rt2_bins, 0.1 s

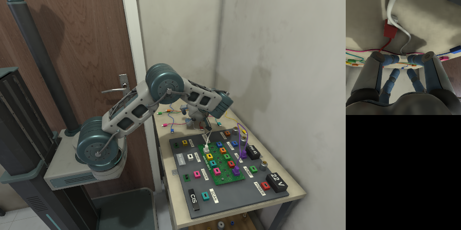R 511 141 40, -18 69 -70, -81 29 50, 36, tips 0 -28 157, 27 0 157, 0 27 157, -27 0 158. Base. Camera 295 -598 562, 14 82 -56, 98 -20 -5

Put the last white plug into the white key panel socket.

0 128 127 127 128 128 128 214 128 128 128 128 128 128 128 128 128 128 128 128 128 128 128
